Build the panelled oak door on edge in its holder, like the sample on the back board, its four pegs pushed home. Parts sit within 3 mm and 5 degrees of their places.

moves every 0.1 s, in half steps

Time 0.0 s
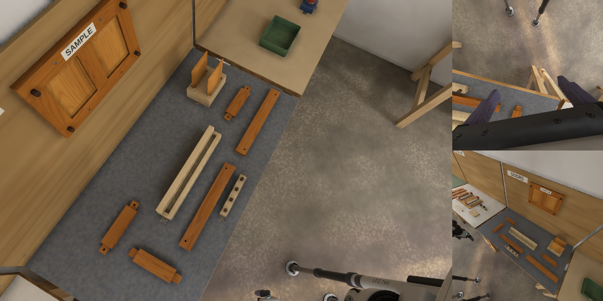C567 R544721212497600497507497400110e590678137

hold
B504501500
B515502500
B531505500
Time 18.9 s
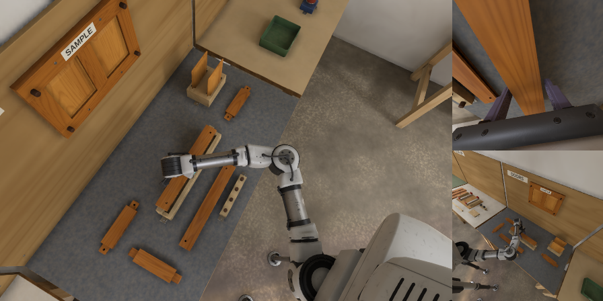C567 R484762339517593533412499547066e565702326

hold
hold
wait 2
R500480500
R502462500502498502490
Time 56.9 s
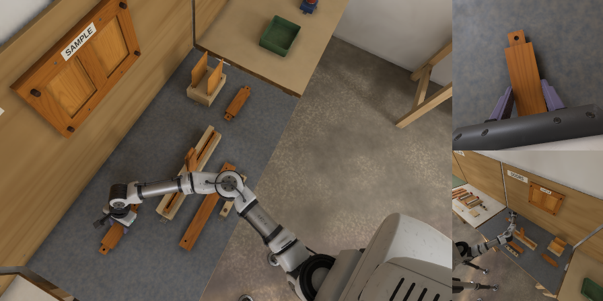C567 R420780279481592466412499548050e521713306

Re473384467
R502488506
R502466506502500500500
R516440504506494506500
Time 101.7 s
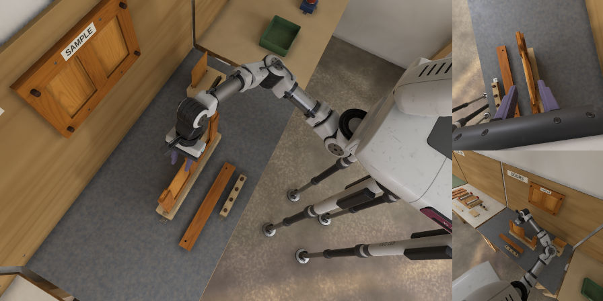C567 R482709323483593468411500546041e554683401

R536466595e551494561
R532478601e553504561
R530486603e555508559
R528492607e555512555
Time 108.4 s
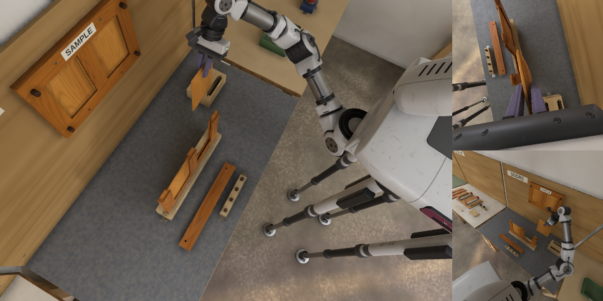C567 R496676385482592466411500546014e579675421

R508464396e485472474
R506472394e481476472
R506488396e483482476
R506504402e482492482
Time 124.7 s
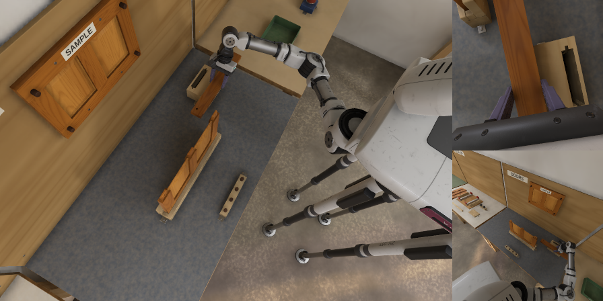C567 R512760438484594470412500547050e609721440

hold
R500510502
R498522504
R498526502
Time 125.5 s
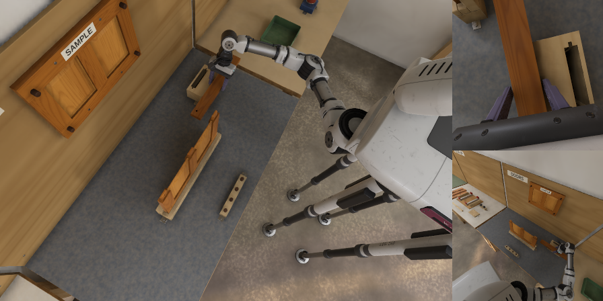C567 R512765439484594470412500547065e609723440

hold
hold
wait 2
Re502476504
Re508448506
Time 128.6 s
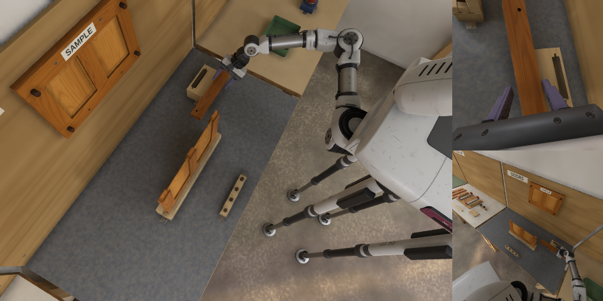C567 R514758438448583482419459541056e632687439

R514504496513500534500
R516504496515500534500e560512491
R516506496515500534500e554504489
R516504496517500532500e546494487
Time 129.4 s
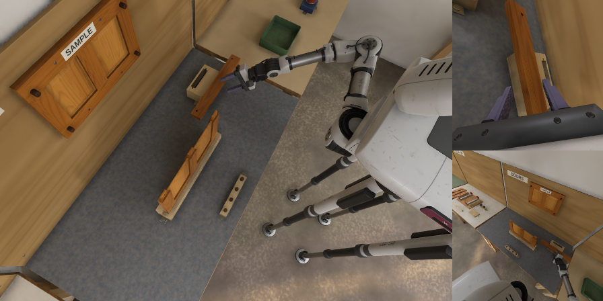C567 R520759437417555498447420529056e653691436

R512504494517502530500
R512502502519506532500
R508502502521506532500
R502500500519506530500
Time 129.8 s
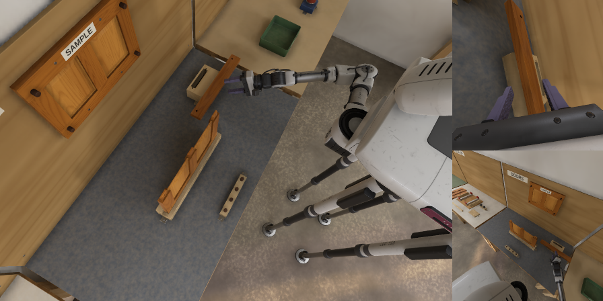C567 R523760437407535506466408519056e667727430

R500502500517506528500
R498500500516506522500
R496500500512504514500
R496498500506502506500
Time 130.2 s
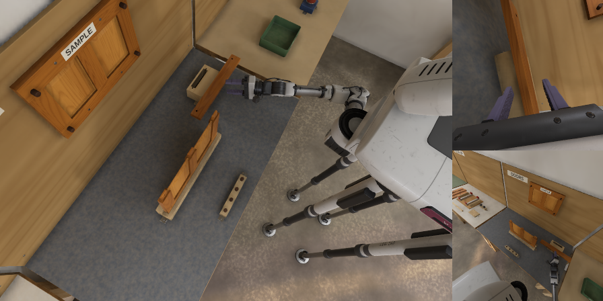C567 R522760437403519512482402510056e670748421

hold
hold
R498500502
R488506504
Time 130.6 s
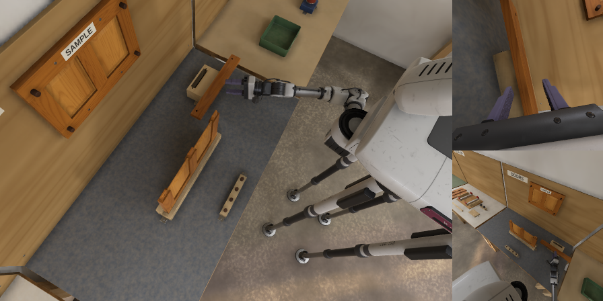C567 R522760437403518513483402509056e670749420

R478510508500502502500
R472510509
R470508509
R472506505
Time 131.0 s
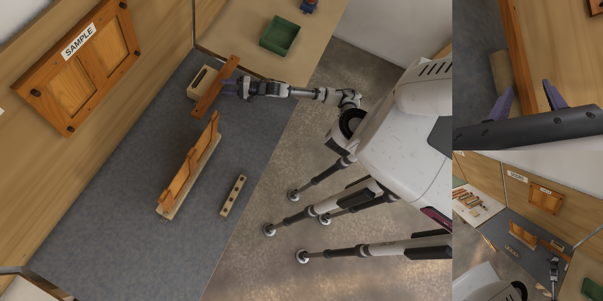C567 R516762439402517514484402509056e664753421

R478506504
R488504502
hold
hold
R500500500500500500460
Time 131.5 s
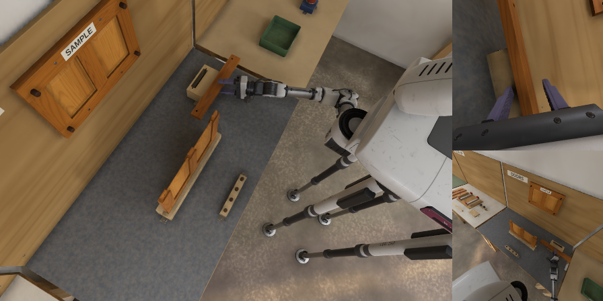C567 R514763439402517514484402509056e661755422

R500500500500500500460
R500500500500500500460
hold
R500500500500500500460
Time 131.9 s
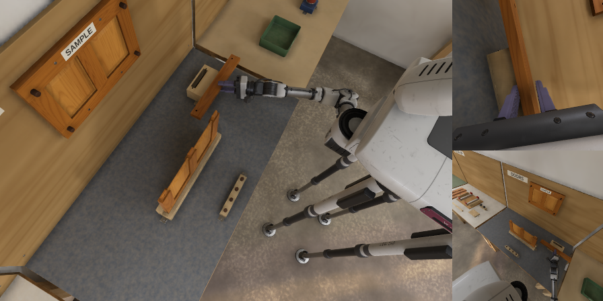C567 R514763439402517514484402509024e661755422

R500498500500500500469
hold
R500500500
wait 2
R498482500498500498500
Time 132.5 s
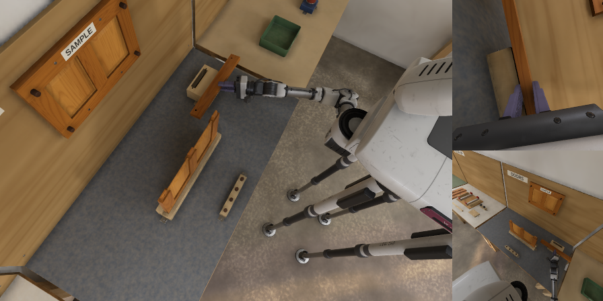C567 R514763439403518514484402509020e661755422

R496460498496500496500
R490434492494500488500
R482420484490500480500
R473414471487500476500
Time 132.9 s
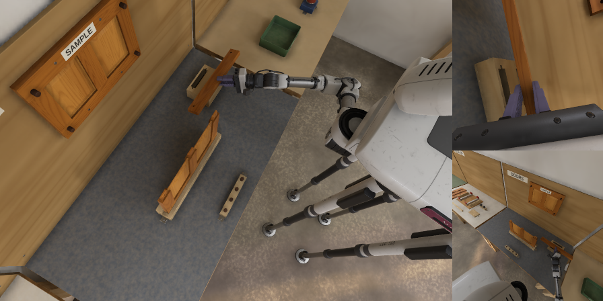C567 R511749437405529512473405515020e658742430

R467416459485500474500
R463420449487500474500
R461424441487498474500
R463430433487498476500
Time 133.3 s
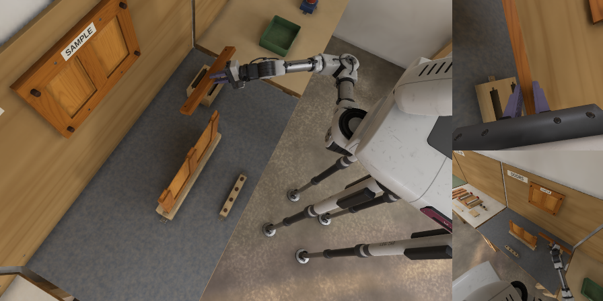C567 R503733425413548508455414525020e645719440

R464432429487500476500
R464438425487500476500
R466440423487500476500
R468444419487500476500
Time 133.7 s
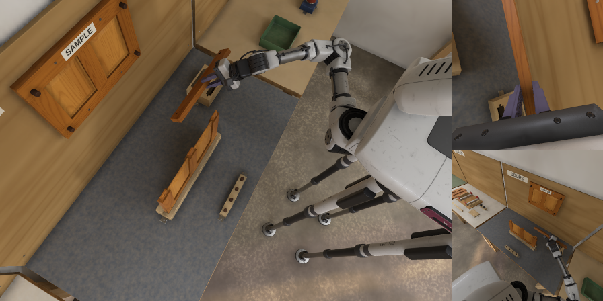C567 R496720409423564503441426533020e627701442

R470446415487500476500e410424484
R470450411488500478500e409428476
R472452411488500478500e409436470
R474452407486500478500e411446466
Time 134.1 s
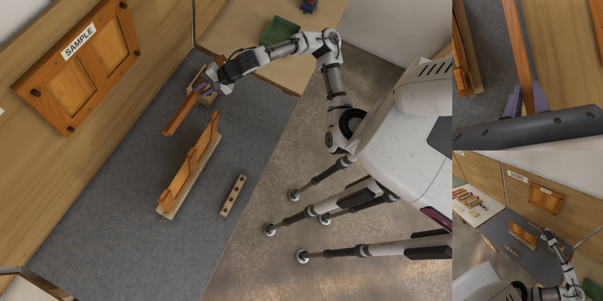C567 R491710391435576496429441539020e608686437

R476456407485500476500e411450460
R478458403487498476500e405472460
R480462402487498476500e399488456
R482468398485500476500
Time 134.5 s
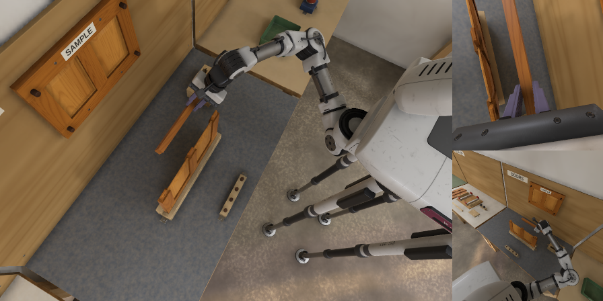C567 R486702370450586488419460543020e589680429

R486470398485500474500e405492444
R492474394485500474500e405502440
R496484394485500472500e413502436
R500498402485500472500e431500442
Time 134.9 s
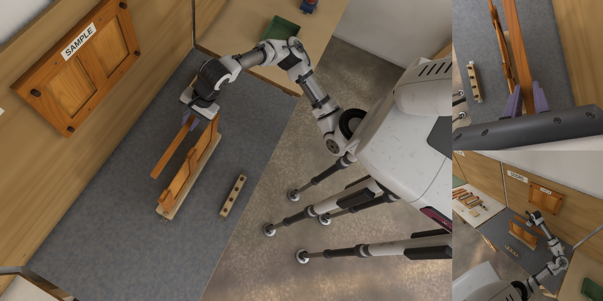C567 R485698349469593478413482547020e570679416

R506508416485500472500e445504451
R509516442486500478500e463510469
R509518466490500484500e478512484
R506510486494500492500e490508494
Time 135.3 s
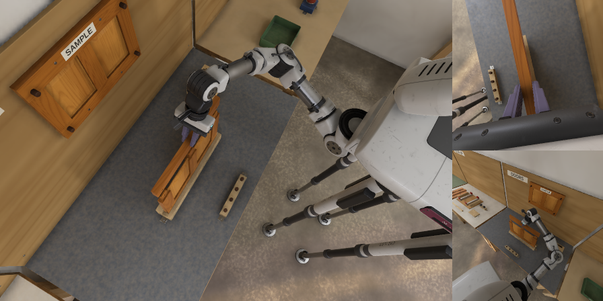C567 R487701338483594470412499547020e562680409

Re496504498
hold
R500498500500500500500
R500500498
R504508494498500498500
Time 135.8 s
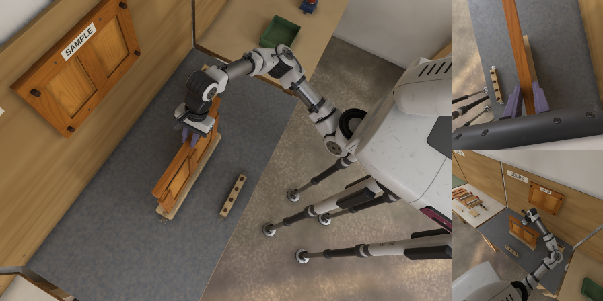C567 R487701337484594470412500547020e561681409

R506514490
R506516490498498500500
R504514494
R502514498
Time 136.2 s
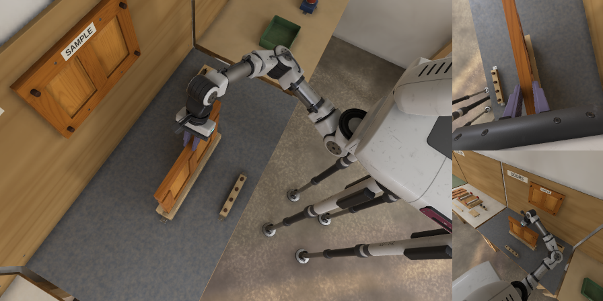C567 R488705335484594469411501546020e561683409

R500514500
hold
hold
hold
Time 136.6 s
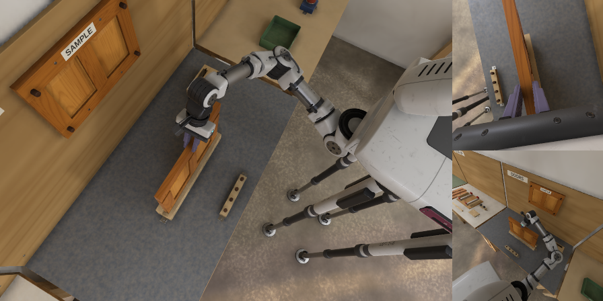C567 R488707335484594469411501546020e561684410

hold
R500508500
R500516500e504504506
R500520500e504506506
R500518500e504506506
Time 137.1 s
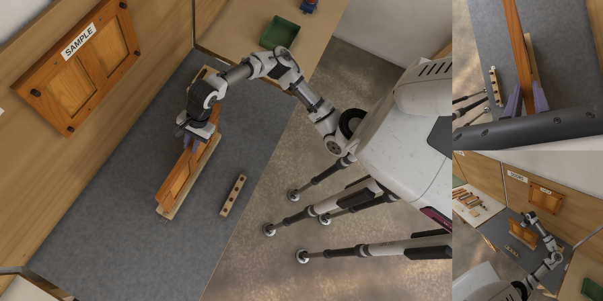C567 R488709335484594469411501546020e561685411

R500516500
R500514500
hold
hold
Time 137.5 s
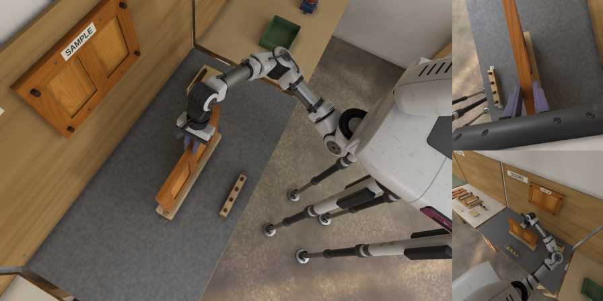C567 R488712336484594469411501546020e561686411

R500502500
hold
R500504500500500500520
R500504498
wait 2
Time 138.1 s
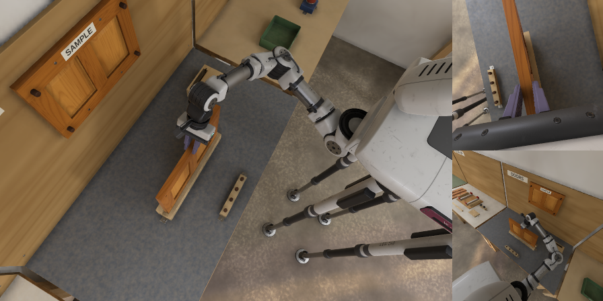C567 R488712336484594469411500546023e561686412

hold
hold
hold
hold
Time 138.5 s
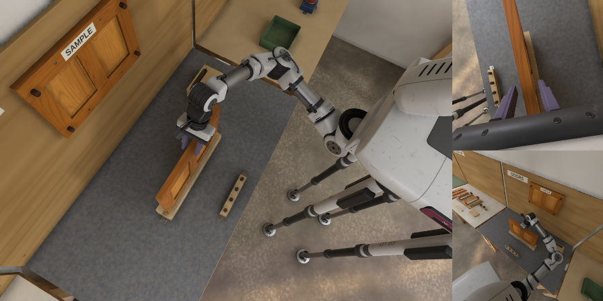C567 R488713335484594469411501546040e561687411

R504482506
R506464512
R508454516
R508458514
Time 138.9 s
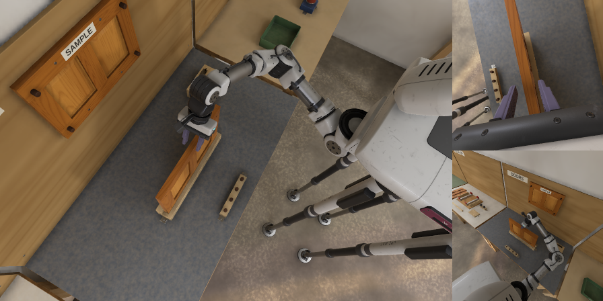C567 R489706338484594469411501546040e562685412

R504474508
R502490502
R500500500
hold
B499500500
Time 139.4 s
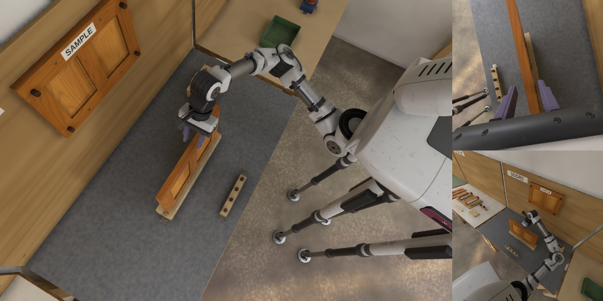C567 R490703338484594469411501546040e563683412

B491500500
B477500500
B461500500
B449500499
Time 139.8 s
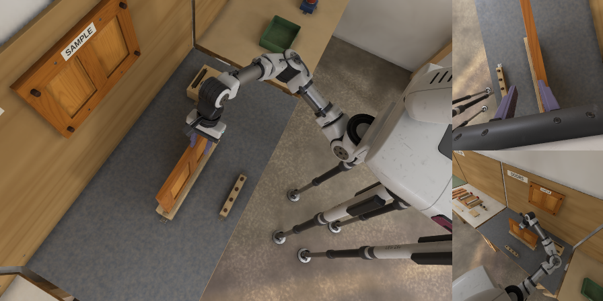C567 R498704332484594468411501546040e569683406

B444499499
B446499499
B455500500
B470500500
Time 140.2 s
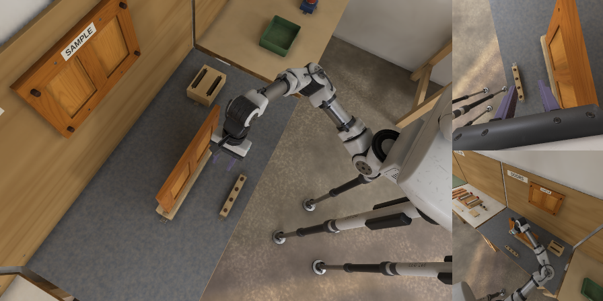C567 R515703319484594469412500547040e587683394

B487500500
hold
hold
hold
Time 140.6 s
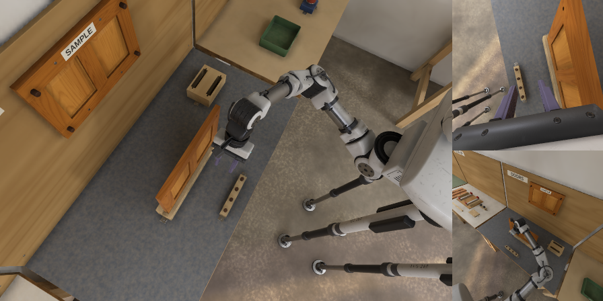C567 R516704319484594469412501547040e589683392

hold
hold
hold
R502518494
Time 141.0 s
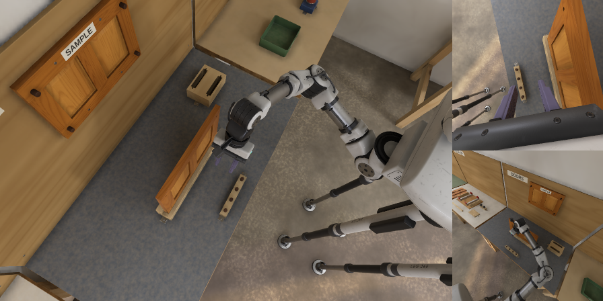C567 R516704319484594469412501547040e589683392

R506540486500498500494
R510568478
R515586472500498500500e500536514
R519598468500498500500e500536512
